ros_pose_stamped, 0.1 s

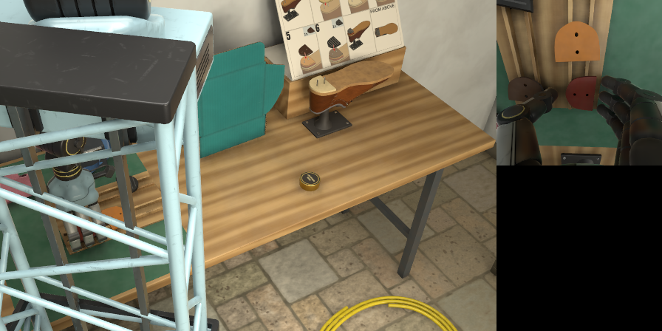R 321 245 36, 0 0 -100, -79 -62 0, 75, tips 0 -51 176, 30 47 178, 0 47 178, -30 47 178. Base. Camera -554 -277 1095, 74 10 -67, 16 -99 2
pose: {position: {x: 0.3207, y: 0.2445, z: 0.0363}, orientation: {x: -0.899, y: 0.439, z: 0.001, w: 0.002}}
gripper: {position: 0.0752}
thumb: {thumb_x: 0.0000, thumb_y: -0.0512, thumb_z: 0.1760}
index: {index_x: 0.0303, index_y: 0.0471, index_z: 0.1780}
middle: {middle_x: 0.0000, middle_y: 0.0473, middle_z: 0.1781}
ring: {ring_x: -0.0303, ring_y: 0.0471, ring_z: 0.1778}
base: {forward: 0.0000, left: 0.0000, turn_left: 0.000}

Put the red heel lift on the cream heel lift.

pose: {position: {x: 0.3208, y: 0.2447, z: 0.0311}, orientation: {x: -0.899, y: 0.439, z: 0.001, w: 0.003}}
gripper: {position: 0.0543}
thumb: {thumb_x: 0.0000, thumb_y: -0.0393, thumb_z: 0.1760}
index: {index_x: 0.0303, index_y: 0.0351, index_z: 0.1780}
middle: {middle_x: 0.0000, middle_y: 0.0353, middle_z: 0.1780}
ring: {ring_x: -0.0303, ring_y: 0.0351, ring_z: 0.1778}
